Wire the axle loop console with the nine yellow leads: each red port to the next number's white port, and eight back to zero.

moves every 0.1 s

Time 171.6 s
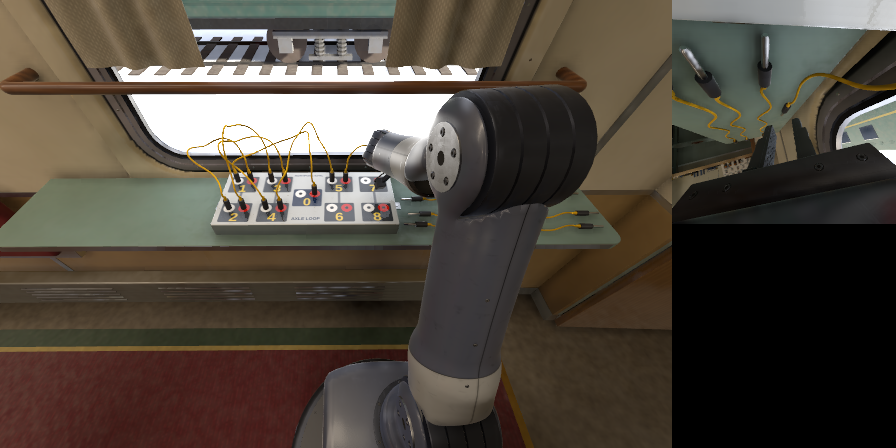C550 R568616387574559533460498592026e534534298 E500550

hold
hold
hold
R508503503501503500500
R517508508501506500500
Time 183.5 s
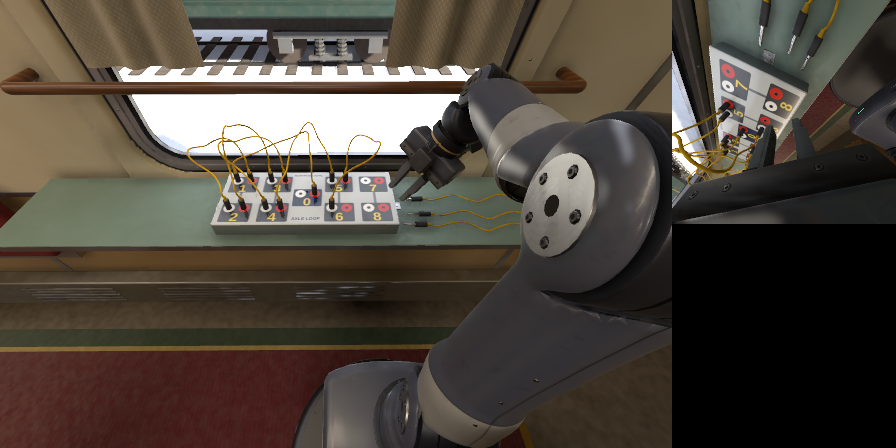C550 R535600358456590506556533424026e542526274 E500550

R526505510489511510500
R526509514489511510500
R527511517490511511500
R527513519490511511500
R526513519490511510500
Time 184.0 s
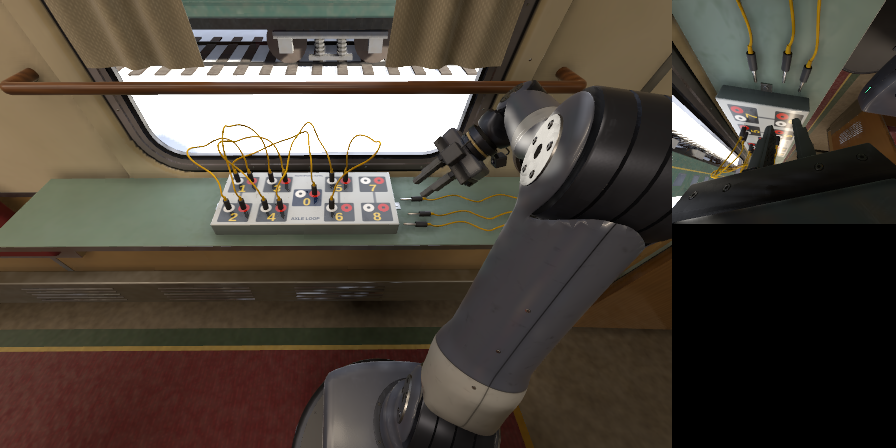C550 R550606367439579500532525409026e552532291 E500550

R526512518490510510500
R526512518490510510500
R526513519489511511500
R525514518490511511500
R524516516490511510500
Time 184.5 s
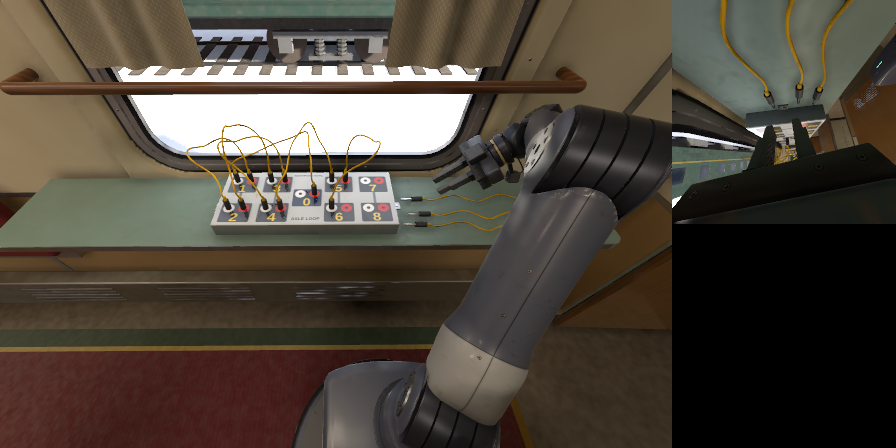C550 R564613377425566499510510401026e566543308 E500550

R522516514490510509500
R517514512492508508500
R511510508495506506500
hold
R501501500
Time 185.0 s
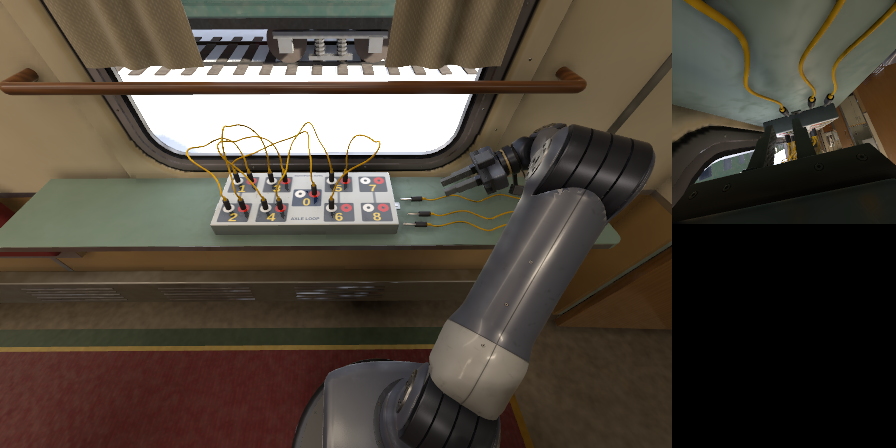C550 R570619381418557501498500400026e575553316 E500550

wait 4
R499499499
hold
R499499499
hold
hold
R492502499500499500500
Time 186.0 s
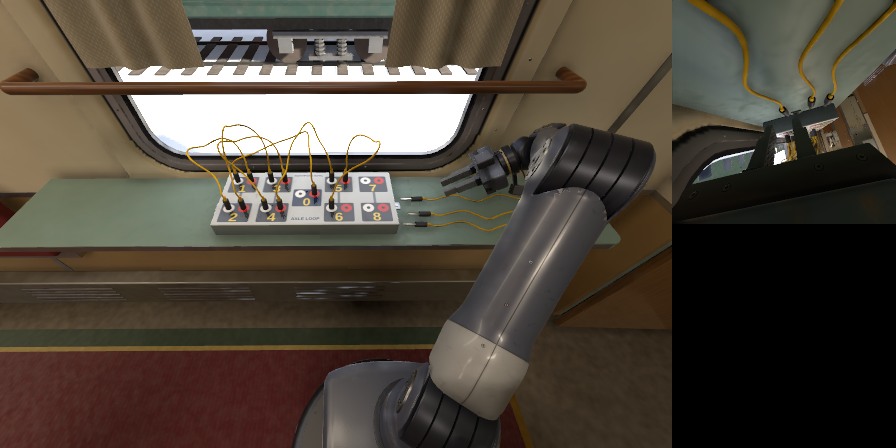C550 R570619381418558501498500400026e574553315 E500550

R483505499500497500500
R474509500500496500500
R469513501500496500500
R473515500500496500500
R482516499
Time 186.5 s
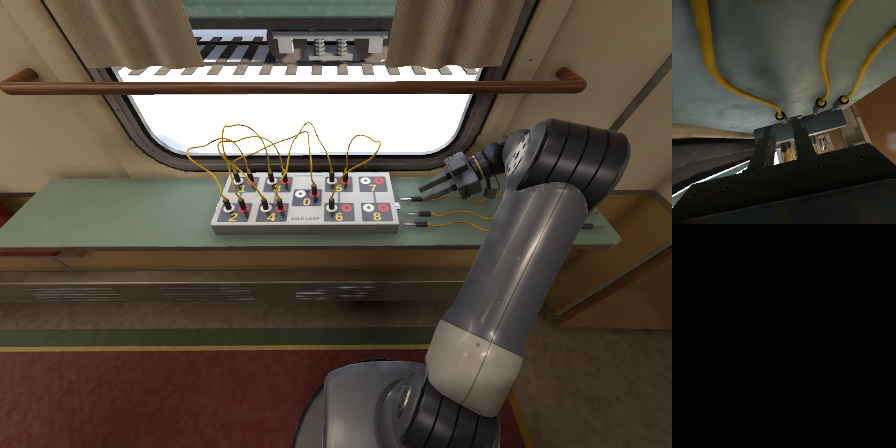C550 R556625382418558495505500400026e569552318 E500550

R491513499
R496508499
hold
hold
R500500499500500500474
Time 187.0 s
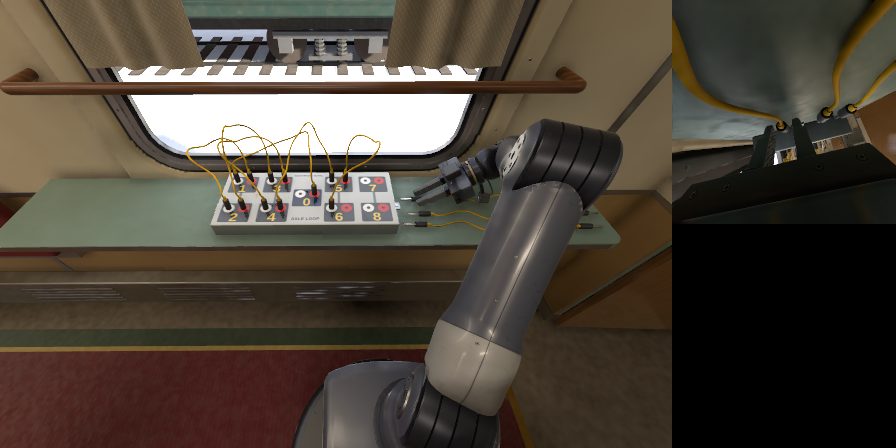C550 R555628382418557495505500400026e569553319 E500550

hold
hold
hold
R500500501501500500500
R499496501503499499500
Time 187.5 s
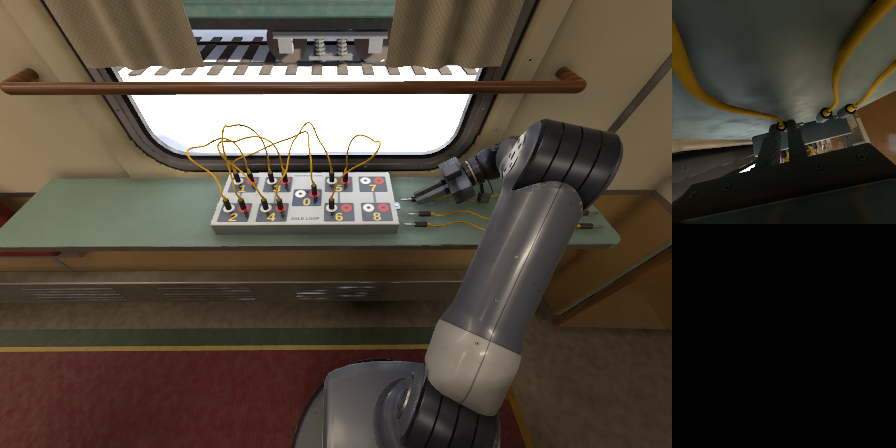C550 R555628382418557495506500400013e569553319 E500550

R499490501506497498500
R499483501510495496500
R499481501514493495500
R498482502516493494500
R498486503516493493500
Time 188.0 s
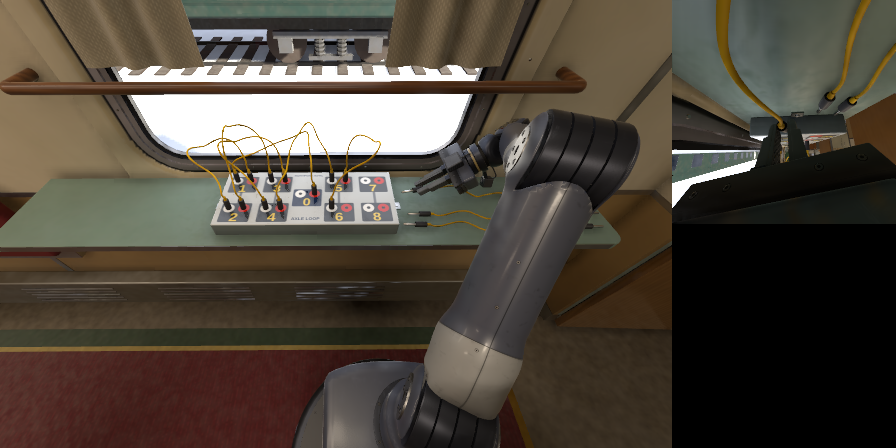C550 R554620383424565501517522404013e565547314 E500550

R498489503516492493500
R497490503516492493500
R496489503516492493500
R497489503516492493500
R497490503516493492500
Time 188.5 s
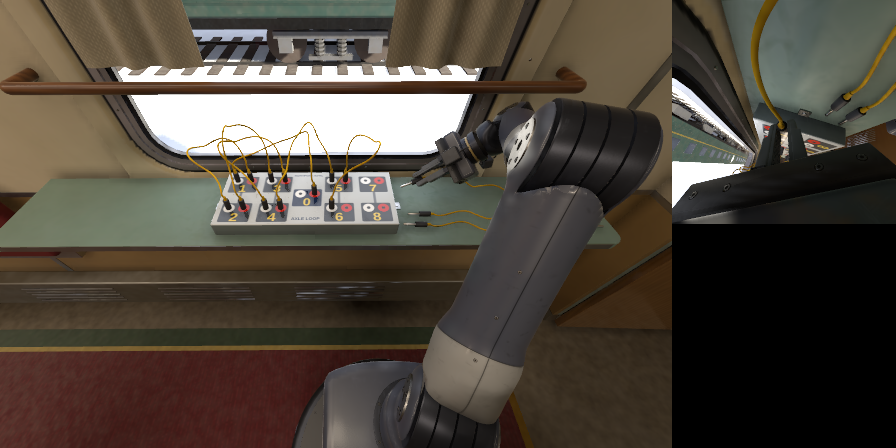C550 R553615385431572509534543416013e560541308 E500550

R496490503516493492500
R496489502516493492500
R496489502515493492500
R495490502515493491500
R494492502515493490500
